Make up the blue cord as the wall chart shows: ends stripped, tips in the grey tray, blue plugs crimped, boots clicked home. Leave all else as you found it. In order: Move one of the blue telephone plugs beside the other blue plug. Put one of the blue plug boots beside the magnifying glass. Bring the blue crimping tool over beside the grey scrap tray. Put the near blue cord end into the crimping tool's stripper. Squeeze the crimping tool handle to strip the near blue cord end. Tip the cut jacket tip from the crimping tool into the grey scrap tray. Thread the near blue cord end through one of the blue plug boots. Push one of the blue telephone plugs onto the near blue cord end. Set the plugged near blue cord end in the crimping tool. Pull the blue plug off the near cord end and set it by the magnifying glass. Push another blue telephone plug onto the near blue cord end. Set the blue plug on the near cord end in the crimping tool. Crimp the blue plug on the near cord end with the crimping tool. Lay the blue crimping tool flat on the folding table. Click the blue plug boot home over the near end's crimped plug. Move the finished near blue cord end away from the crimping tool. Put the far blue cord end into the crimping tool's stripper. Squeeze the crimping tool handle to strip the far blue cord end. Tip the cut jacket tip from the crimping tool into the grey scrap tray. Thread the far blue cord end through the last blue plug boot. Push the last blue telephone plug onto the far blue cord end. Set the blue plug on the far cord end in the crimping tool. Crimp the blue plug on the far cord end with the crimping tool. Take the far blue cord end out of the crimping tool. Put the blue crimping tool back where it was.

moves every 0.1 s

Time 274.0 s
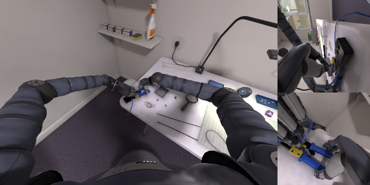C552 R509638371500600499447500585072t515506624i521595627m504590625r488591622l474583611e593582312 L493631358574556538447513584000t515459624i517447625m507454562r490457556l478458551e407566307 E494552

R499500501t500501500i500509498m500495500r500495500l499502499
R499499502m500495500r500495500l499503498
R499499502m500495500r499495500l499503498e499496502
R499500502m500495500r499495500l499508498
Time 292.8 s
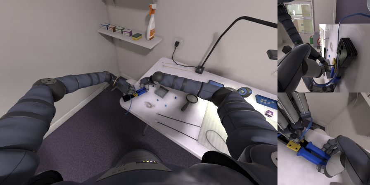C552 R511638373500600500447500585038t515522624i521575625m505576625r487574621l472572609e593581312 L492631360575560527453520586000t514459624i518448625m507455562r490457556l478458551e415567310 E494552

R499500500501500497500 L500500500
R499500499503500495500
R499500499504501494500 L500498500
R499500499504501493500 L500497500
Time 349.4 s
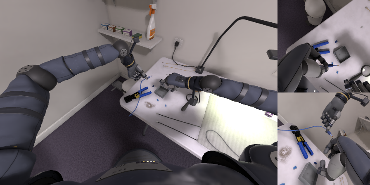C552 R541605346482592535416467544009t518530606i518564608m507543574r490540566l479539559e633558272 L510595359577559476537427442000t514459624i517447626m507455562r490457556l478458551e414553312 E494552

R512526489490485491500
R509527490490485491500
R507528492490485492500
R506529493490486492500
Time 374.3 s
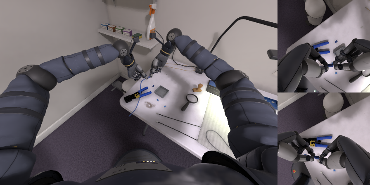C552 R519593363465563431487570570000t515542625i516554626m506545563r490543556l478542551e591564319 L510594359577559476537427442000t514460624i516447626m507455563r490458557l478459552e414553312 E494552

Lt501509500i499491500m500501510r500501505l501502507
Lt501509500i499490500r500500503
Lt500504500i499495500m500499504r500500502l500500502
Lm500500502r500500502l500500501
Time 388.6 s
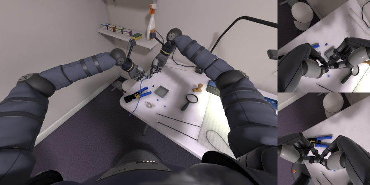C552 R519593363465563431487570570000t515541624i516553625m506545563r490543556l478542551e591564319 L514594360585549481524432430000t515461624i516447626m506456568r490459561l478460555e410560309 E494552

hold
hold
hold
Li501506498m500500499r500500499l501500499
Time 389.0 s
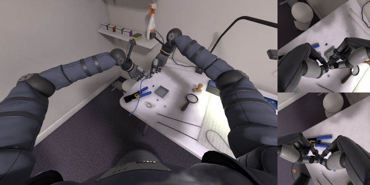C552 R519593363465563431487570570000t515541624i516553625m506545563r490543556l478542551e591564319 L514594360585549481524432430000t515461624i516447626m506456568r490459561l478460555e410560309 E494552

hold
hold
R501500500t501506499i501493498
Rt500499500i500499500
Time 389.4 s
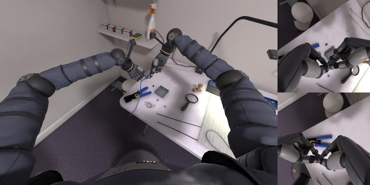C552 R519593363465563431486570570000t515540625i516553626m506545563r490543556l478542551e591564319 L514594360585549481524432430000t515461624i517447626m506456567r490459560l479460554e410560309 E494552

R501500500t500499500i500502500
R501500500t500498499i500503499 L500500500
Rt500497499i499504499
Rt500493500i499507500m500500502r500499502l500499501
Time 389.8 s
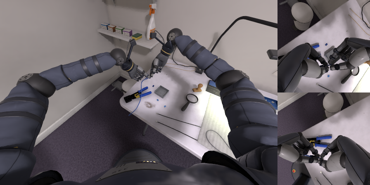C552 R519593363465563431486570570000t515537624i516557625m506545563r490543556l478542551e591564319 L514594360585549481524432430000t515461624i517447626m506456567r490459560l479460554e410560309 E494552

Rm500501504r500498504l501498505
Rm500499504r500499503l500499503
Rm500498507r500499506l501498503
Ri500501500r500499505l501498503
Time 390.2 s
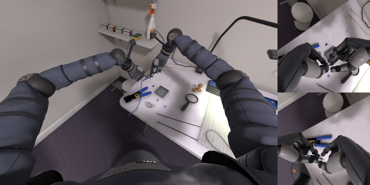C552 R519593363465563431487570570006t515532625i516562625m507543570r490541562l479539556e591564319 L514594360585549481524432430000t515461624i517447626m506456567r490459560l479460554e410560309 E494552

Rm500501504r500499505
Rm500500502l500500502
Rm500500502
Rl500500501
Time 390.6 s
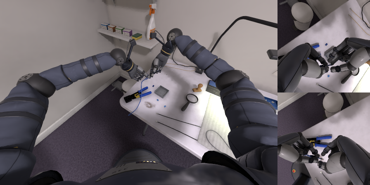C552 R519593363465563431487570570006t515531625i516563625m507543573r490540566l479539558e591564319 L514594360585549481524432430000t515461624i517447626m506456567r490459560l479460554e410560309 E494552

Rm500500501l500501501
Lt500494498r500499500
Lr500499499
Lm500500499
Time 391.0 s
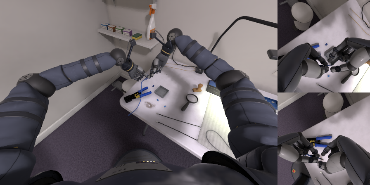C552 R519593363465563431487570570006t515531625i516563625m507543574r490540566l478539559e591564319 L514594360585549481524432430000t515461624i517447626m506456567r490458560l479460554e410560309 E494552

Lt501494498l500500499
hold
hold
Lt501493498i501508498
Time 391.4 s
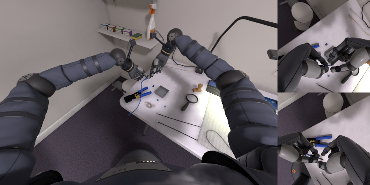C552 R519593363465563431487570570006t515531625i516563625m507543574r490540566l478539559e591564319 L514594360585549481524432430000t515460624i517447626m506456567r490458559l479460553e410560309 E494552

Lt502491497i502509497m500499498r500499498l500499499
Ll500499498
Li501510496m500499497r500499498
Lt502491497
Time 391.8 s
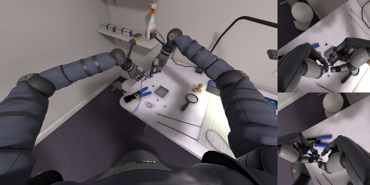C552 R519593363465563431487570570006t515531625i516563625m507543574r490540566l478539559e591564319 L514594360585549481524432430000t515460624i516448626m506455564r490457557l478459552e410560309 E494552

hold
hold
R503497503
R505495506
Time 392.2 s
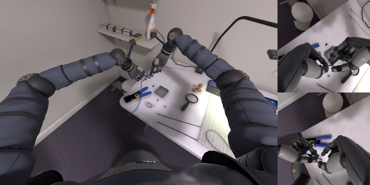C552 R520592364465563431486570570006t515531625i516563625m507543574r490540566l478539559e591564319 L514594360585549481524432430000t515460624i516448626m506455563r490457557l478459552e410560309 E494552

R506493508
R506494508
R506494507
R506494506
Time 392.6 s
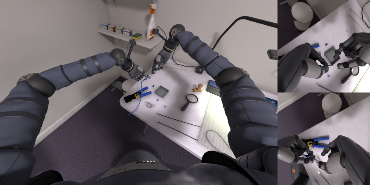C552 R523589367465563431486570570006t515531625i516563625m507543574r490540566l478539559e590562320 L514594360585549481524432430000t515460624i516448626m506455563r490457557l478459552e410560309 E494552

R504496504
hold
hold
R515499499506495499500
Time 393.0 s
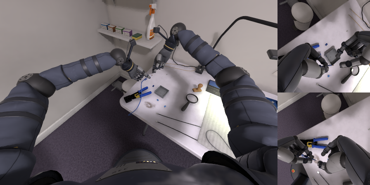C552 R524589368466564431486569571006t515531625i516563625m507543574r490540566l478539559e589561320 L514594360585549481524432430000t515460624i516448626m506455563r490457557l478459552e410560309 E494552

R529499495512490498500
R531504486515489499500
R526511478515489499500
R520517474515489499500
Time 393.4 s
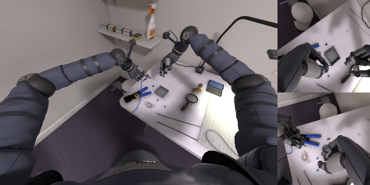C552 R537592361478579442475552581006t515531625i516563625m507543574r490540566l478539559e602563312 L514594360585549481524432430000t515460624i516448626m506455563r490457557l478459552e410560309 E494552

R514519474514489499500
R508513484508493499500
R503504495
hold
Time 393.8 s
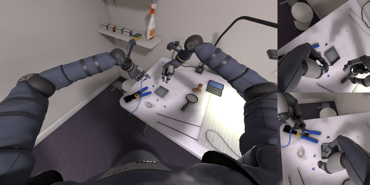C552 R540597356483585449468544584006t515531625i516563625m507543574r490540566l478539559e611565304 L514594360585549481524432430000t515460624i516448626m506455563r490457557l478459552e410560309 E494552

hold
hold
hold
Rt500495501i499506502
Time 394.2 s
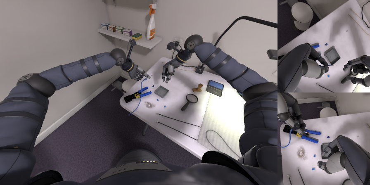C552 R540597356483584449468544584006t515531625i516563625m507543574r490540566l478539559e611565305 L514594360585549481524432430000t515460624i516448626m506455563r490457557l478459552e410560309 E494552

Rt500482502i499520502
Rt500468501i499533500
Rt500464498i500534497
Rt501474496i501522496
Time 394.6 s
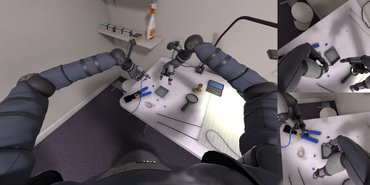C552 R540597356483584449468544584061t515495625i515600625m507544574r490540566l478539559e611565305 L514594360585549481524432430000t515460624i516448626m506455563r490457557l478459552e410560309 E494552

Rt500487497
hold
hold
hold
Lt503490497i501509497r499500499l500499499
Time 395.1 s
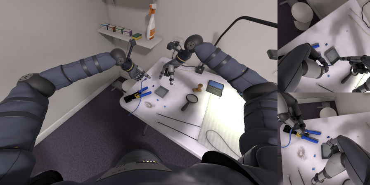C552 R540597356483584449468544584072t515488623i515605624m507544574r490540566l478539559e611565305 L514594360585549481524432430000t515460624i516448626m506455563r490457557l478459552e410560309 E494552

R501502497502499500500t500510502i500489502
R505512487507495499500t500516501i499482498e514500486
R508522478512490499500t500515499i500485496
R509527474514488499500t500510494i500488487
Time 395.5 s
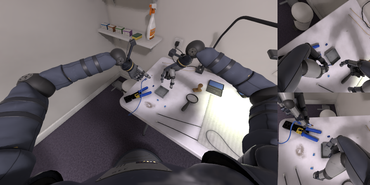C552 R542602351488589456462537585048t515503624i515588622m507544574r490540566l478539559e617566299 L514594360585549481524432430000t515460624i516447626m506455563r490457556l478458551e410560309 E494552

R508528474515489499500t500510487i501489485
R506530476515489499500t501510485i501490489
R505532479515488499500t501512488i501490495
R504534481515488498500t501512494i501490499
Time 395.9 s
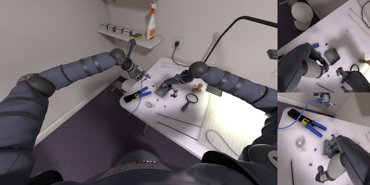C552 R545614343495596474450520584029t516514610i516575608m507544574r490540566l478539559e625568286 L514594360585549481524432430000t515460624i516447626m506455563r490457556l478458551e410560309 E494552

R503536484514489498500t501509498i501495500
R502536488514489499500t501509500i500495500
R501534492513490499500t500498500i500499500
R500520495508494500500t500498499i501496498m500500498r500500498l500500499
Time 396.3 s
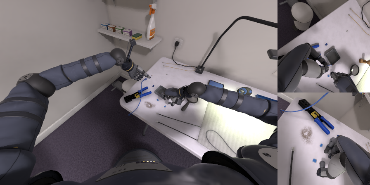C552 R547631337501600497435503576013t517526607i517567608m507544574r490540566l478539559e629570277 L514594360585549481524432430000t515460624i516447626m506455563r490457556l478458551e410560309 E494552

R500506498t500501500i500498500m500500501r499500500l501500500
Rr500500501
Rt501504500r500500501
R500502501t500501499i500498499m499500500
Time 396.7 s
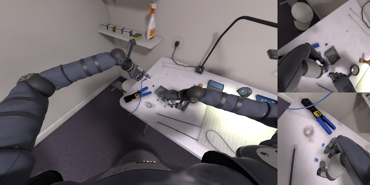C552 R547633337500600499433501575011t517527607i517565608m507543575r490540566l479539559e629570276 L514594360585549481524432430000t515460624i516447626m506455563r490457556l478458551e410560309 E494552

R500508500t500502500i500499500
R500514499t500501499i500498499m500500499
R500517500t500500501i500501500
R500516500500501500500t500501500m500500501
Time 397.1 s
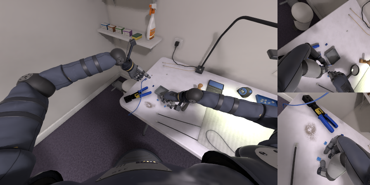C552 R547638337500600499433501575009t517529606i518564607m506543574r490540566l479539559e629572277 L514594360585549481524432430000t515460624i516447626m506455563r490457556l478458551e410560309 E494552

R500513500i500501501m500500501
R500509500
R500508500
R500508499
